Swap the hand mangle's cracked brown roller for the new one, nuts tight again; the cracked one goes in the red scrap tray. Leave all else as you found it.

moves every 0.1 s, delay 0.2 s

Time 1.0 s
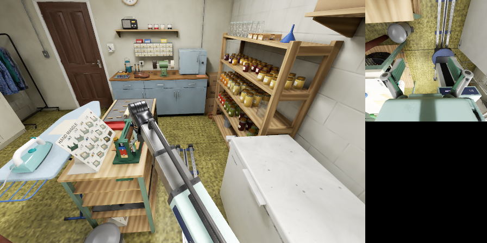C532 R454631391500600500600500507096e467582371 E496533

hold
B502500500
B506500500
B512500500
B519500500
B525500500
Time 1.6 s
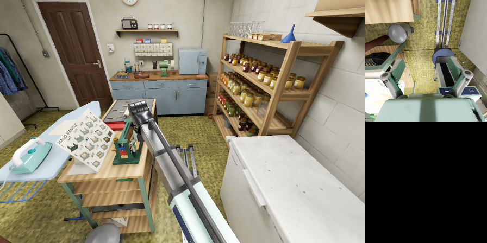C533 R454633391500600500600500506096e467584371 E496533

B531500500
B537501499
B543501499
B548500499
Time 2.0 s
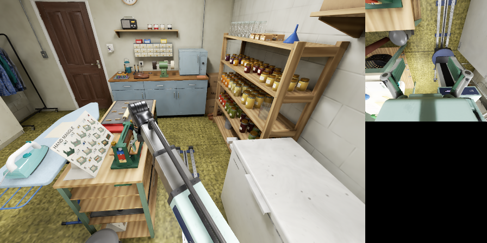C532 R452630391500600500600500507096e465582370 E496533

B552500500
B556501500
B561501500
B565500499
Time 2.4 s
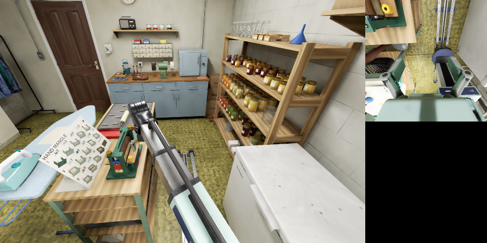C532 R458634391500600500600500507096e471585368 E496533

B568500499
B571501499
B573501499
B575501499
